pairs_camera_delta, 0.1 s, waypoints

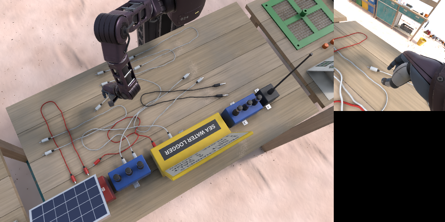R -256 -50 1209, -25 54 80, -65 -71 27, 15, tips 12 20 104, 13 59 105, 5 36 62, -8 34 55, -18 33 50. Base. Camera 1231, 6 -31 -95

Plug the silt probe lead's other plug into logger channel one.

position x=-12 y=-10 z=+20 rotation rx=+0.7 ry=-1.6 rz=+6.6 grip=-1 thumb thumb_x=+0 thumb_y=+0 thumb_z=+0 index index_x=+0 index_y=+0 index_z=+0 middle middle_x=+0 middle_y=+0 middle_z=+0 ring ring_x=+0 ring_y=+0 ring_z=+0 little little_x=+0 little_y=+0 little_z=+0 | base forward=+0 left=+0 turn_left=+0.1
